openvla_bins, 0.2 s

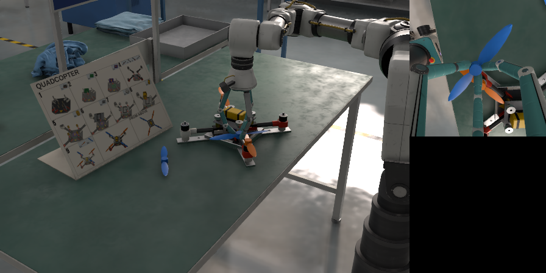R 98 -10 1412, -1 88 48, -38 -45 81, 15, tips 0 -19 199, 10 6 199, -9 6 199. Base. Camera 817, 0 -87 -49

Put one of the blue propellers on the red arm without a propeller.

151 111 159 128 130 129 0 128 128 128 128 128 128 128 128 128 128 128 128
